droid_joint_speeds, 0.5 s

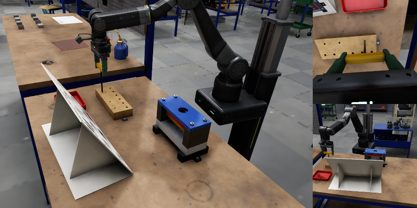R joints 7 50 50 0 81 -16, 691 -141 161, 0 0 -100, 15 -99 0, 84. Torso joints 457. Base. Camera 881 934 624, -35 -78 -51, -93 37 6

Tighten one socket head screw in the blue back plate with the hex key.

[0.00, -0.03, -0.08, 0.00, 0.12, 0.00, 0.36, 0.000, 0.000, 0.000, 0.000]
